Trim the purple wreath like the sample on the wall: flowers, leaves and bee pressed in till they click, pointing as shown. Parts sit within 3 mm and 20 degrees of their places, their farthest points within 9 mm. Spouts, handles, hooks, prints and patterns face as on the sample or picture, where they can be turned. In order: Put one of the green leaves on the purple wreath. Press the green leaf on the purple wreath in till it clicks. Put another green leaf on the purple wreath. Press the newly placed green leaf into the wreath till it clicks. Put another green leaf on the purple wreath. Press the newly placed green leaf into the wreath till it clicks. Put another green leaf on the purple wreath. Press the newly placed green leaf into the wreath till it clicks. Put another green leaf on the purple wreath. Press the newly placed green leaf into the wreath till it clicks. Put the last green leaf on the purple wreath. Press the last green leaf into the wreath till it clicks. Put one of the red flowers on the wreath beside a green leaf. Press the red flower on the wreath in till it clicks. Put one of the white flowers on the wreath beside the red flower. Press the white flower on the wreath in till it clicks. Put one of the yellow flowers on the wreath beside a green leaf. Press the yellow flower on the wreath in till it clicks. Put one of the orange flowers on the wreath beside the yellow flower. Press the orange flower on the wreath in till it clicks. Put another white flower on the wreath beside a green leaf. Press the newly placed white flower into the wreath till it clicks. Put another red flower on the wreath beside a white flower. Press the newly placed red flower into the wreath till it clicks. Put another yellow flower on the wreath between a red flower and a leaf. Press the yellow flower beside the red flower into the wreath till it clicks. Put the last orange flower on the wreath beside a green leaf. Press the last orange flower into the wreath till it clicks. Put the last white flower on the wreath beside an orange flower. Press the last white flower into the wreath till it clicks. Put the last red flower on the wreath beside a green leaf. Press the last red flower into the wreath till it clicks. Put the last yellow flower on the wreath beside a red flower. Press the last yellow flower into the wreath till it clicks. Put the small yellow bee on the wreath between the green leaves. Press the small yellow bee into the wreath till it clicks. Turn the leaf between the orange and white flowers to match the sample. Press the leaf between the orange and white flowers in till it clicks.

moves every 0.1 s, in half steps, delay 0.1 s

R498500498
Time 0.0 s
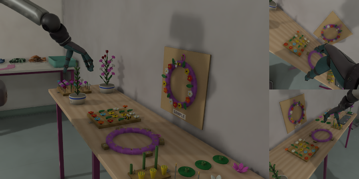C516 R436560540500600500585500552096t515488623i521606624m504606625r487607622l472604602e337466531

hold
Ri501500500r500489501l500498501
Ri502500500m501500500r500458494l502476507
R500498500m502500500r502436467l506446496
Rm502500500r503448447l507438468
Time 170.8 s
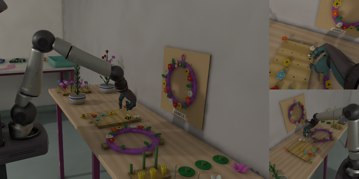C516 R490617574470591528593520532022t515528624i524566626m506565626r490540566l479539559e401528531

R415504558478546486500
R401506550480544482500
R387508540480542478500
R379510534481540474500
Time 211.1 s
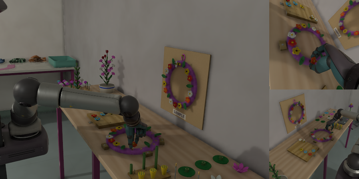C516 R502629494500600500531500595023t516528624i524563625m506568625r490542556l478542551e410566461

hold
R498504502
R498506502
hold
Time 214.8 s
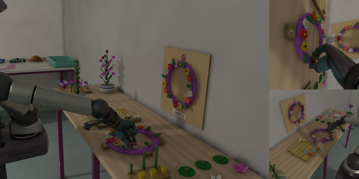C516 R501631495555581480525508597014t515533623i523560624m507565624r490542557l478541552e387561457

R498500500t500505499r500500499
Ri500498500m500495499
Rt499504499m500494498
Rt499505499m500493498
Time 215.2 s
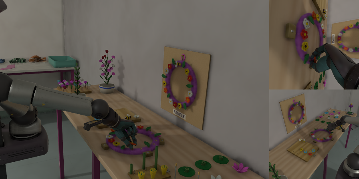C516 R501632495555581480525508597012t516535623i523559624m506565625r490543556l478542551e387561457

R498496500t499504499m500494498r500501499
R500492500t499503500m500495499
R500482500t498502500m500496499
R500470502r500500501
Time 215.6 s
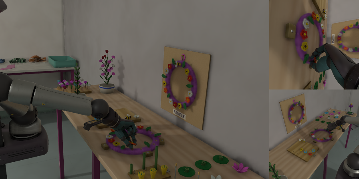C516 R501631495555581480525508597010t515535623i523557624m506563625r490543556l478542551e387561457

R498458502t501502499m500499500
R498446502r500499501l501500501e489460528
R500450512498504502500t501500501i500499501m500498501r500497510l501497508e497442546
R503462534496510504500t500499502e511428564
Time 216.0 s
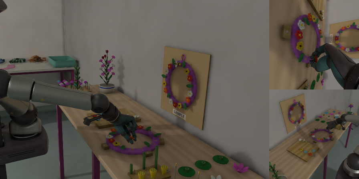C516 R501626495555581480525508597006t515538622i523557624m506561624r490543557l478542551e386559458

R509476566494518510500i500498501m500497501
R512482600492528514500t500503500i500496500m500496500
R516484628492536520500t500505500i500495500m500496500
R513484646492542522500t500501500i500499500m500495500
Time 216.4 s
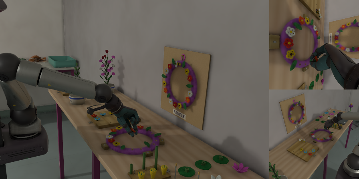C516 R502621504547583472534512593004t515537624i524555626m506557625r490540566l479539559e389546470

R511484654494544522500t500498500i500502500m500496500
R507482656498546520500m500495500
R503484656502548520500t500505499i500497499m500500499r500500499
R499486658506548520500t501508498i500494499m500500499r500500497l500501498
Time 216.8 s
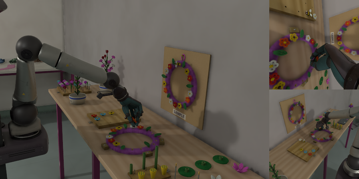C516 R504619527528587460552521583002t515537624i523556625m506552625r490540566l479539559e399533498

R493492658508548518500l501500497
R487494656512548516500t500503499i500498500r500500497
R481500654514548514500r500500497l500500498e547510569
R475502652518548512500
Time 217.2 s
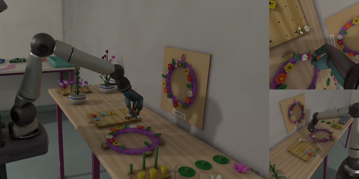C516 R503618549511590459568524570000t515542623i524552625m506553625r490540563l479539557e406531514

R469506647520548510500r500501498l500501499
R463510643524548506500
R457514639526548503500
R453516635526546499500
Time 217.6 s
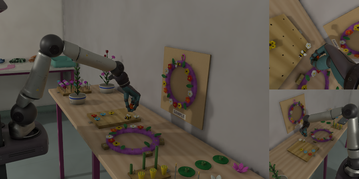C516 R497620575494595469584522550000t515542623i524552625m506553625r490541561l479540555e412532524

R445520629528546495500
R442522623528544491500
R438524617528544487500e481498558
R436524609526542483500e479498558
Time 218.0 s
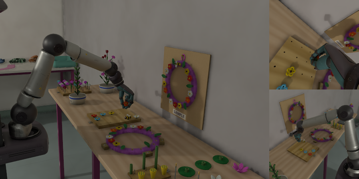C516 R489623596491598485594514531000t515542623i524552625m506553625r490541561l479540555e412532534

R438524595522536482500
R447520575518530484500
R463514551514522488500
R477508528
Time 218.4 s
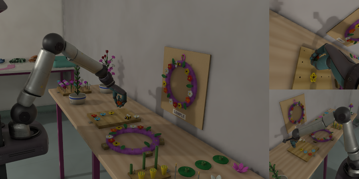C516 R481627610497600496599503515000t515542623i524552625m506553625r490541561l479540555e408532543

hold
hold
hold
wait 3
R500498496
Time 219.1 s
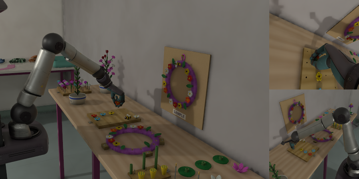C516 R478628614500600500600500509000t515542623i524552625m506553625r490541561l479540555e407532545

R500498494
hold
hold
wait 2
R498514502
